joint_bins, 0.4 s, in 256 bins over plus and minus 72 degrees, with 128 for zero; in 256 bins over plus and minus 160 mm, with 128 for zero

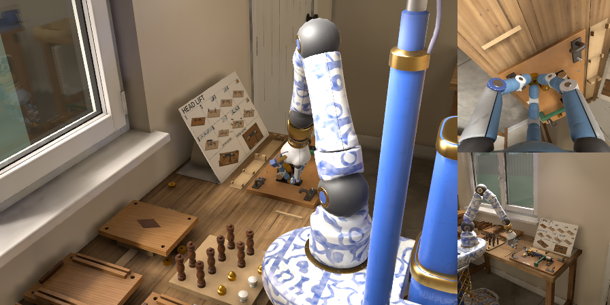R joints 41 19 -15 132 26 16 -24, 300 -320 99, 18 -19 -96, 55 -79 26, 13, tips 0 -13 146, 12 9 147, -13 8 147. Torso joints 518. Base. Camera -152 901 893, 43 -77 -47, -89 -46 -5

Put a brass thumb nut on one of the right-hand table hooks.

157 137 139 121 138 123 108 0 128 128 128 128 128 128 128 128 128 128 128 128 128
